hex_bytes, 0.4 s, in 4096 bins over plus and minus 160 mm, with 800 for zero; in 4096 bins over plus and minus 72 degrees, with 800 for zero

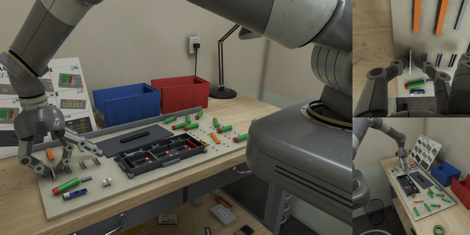R -333 397 598, 4 100 3, 85 -5 53, 14, tips 0 -20 176, 30 119 162, 0 18 178, -30 124 157. Base. Camera 436, 0 39 92, 100 -1 0

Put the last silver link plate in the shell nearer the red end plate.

800800800800800800FC08008498018008008008007B2801800800800800800800
